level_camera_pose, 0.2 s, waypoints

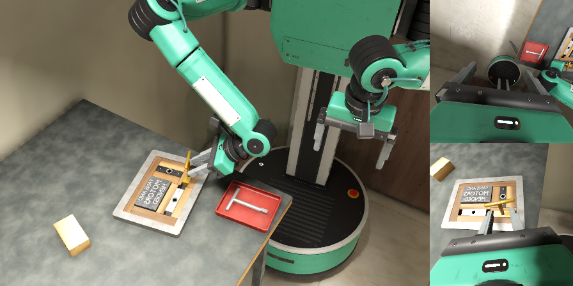R -57 873 773, -76 64 13, 17 0 99, 37. L 256 632 595, 0 100 0, -91 0 41, 110. Camera 929, 0 71 70, 100 1 0
R486718443424564513517500599037 L564658399500600500409500541110

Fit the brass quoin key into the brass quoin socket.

R494711442424564513517499599050
